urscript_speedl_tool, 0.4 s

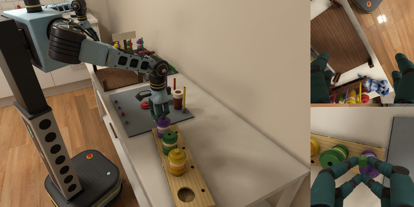R -9 531 710, -1 100 1, -42 -1 91, 12, tips 19 -13 130, 19 15 130, -19 4 130, -19 -6 130. L -468 410 1403, 0 100 5, -100 0 8, 112, tips 19 66 131, 19 -66 131, -19 -66 131, -19 66 131. Base. Camera 707, -3 55 83, 100 5 0

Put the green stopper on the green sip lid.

speedl(in_tool([-0.045, -0.139, 0.011, 0.00, 0.00, 0.00]), a=5) # right
rq_move(255) # right
set_thumb([0.000, 0.000, 0.000]) # right
set_index([0.000, 0.000, 0.000]) # right
set_middle([0.000, 0.000, 0.000]) # right
set_ring([0.000, 0.000, 0.000]) # right
speedl(in_tool([0.001, -0.001, 0.000, 0.00, 0.00, 0.00]), a=5) # left
rq_move(0) # left
set_thumb([0.000, 0.000, 0.000]) # left
set_index([0.000, 0.000, 0.000]) # left
set_middle([0.000, 0.000, 0.000]) # left
set_ring([0.000, 0.000, 0.000]) # left
set_base([0.000, 0.000, 0.000])
